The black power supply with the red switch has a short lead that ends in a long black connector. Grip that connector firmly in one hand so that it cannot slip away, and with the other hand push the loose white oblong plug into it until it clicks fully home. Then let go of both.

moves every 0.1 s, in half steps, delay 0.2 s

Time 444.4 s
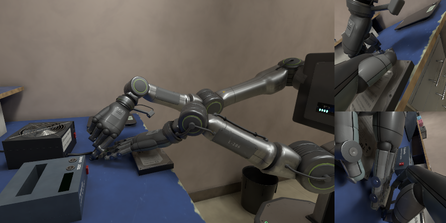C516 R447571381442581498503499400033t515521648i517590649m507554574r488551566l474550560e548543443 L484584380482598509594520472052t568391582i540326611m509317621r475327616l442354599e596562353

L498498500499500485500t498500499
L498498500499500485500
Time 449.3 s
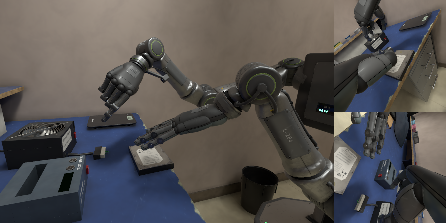C516 R459539382442581498502500400051t518509648i518603649m507552588r488548579l475546571e546538445 L515560357492599509595510472052t568391581i540326611m507317621r472324611l442353599e600570336

Lt498501500
hold
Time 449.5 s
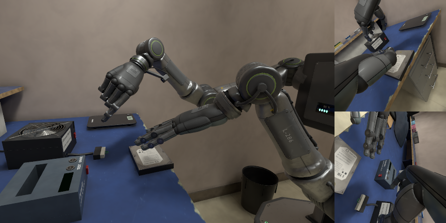C516 R459539382442581498502500400051t518509648i518603649m507552588r488548579l475546571e546538445 L515560357492599509595510472052t567391581i540326611m507317621r472324611l442353599e600570336

Lt502500501
Lt503499501
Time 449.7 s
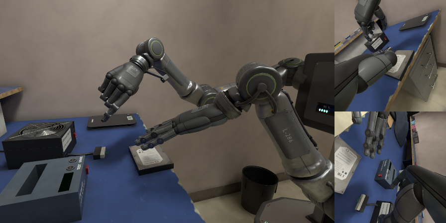C516 R459539382442581498502500400051t518509648i518603649m507552588r488548579l475546571e546538445 L515560357492599509595510472053t566392581i540326611m507317621r472324611l442353599e600570336

Lt502499500
Lt498500499
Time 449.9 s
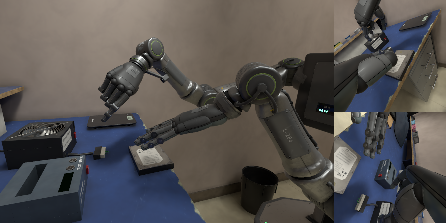C516 R459539382442581498502500400051t518509648i518603649m507552588r488548579l475546571e546538445 L515560357492599509595510472052t567392582i540326611m507317621r472324611l442353599e600570336

hold
hold
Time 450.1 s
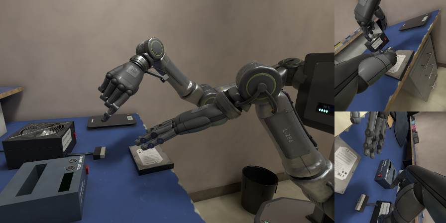C516 R459539382442581498502500400051t518509648i518603649m507552588r488548579l475546571e546538445 L515560357492599509595510472052t568391581i540326611m507317621r472324611l442353599e600570336

Lt501500500
hold
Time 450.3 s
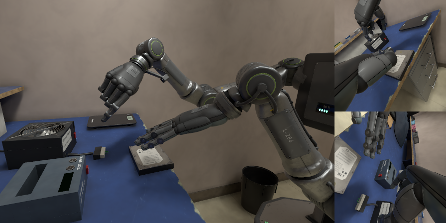C516 R459539382442581498502500400051t518509648i518603649m507552588r488548579l475546571e546538445 L515560357492599509595510472052t566391581i540326611m507317621r472324611l442353599e600570336

Lt503500501
hold
Lt498500500
hold
Lt498500499
hold
Lt502500500
Lt503500501
hold
Lt498500500
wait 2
Lt501500500
hold
Lt503500501
done
